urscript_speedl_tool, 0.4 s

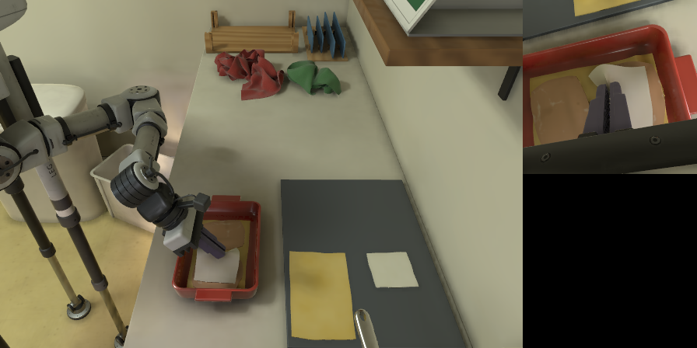R -91 666 546, 61 79 -1, -2 0 -100, 3. Base. Camera 1604, 0 65 76, 100 0 0

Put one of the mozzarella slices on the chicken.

speedl(in_tool([-0.001, -0.003, 0.003, 0.00, 0.00, 0.00]), a=5)
rq_move(162)
set_base([0.000, 0.000, 0.000])
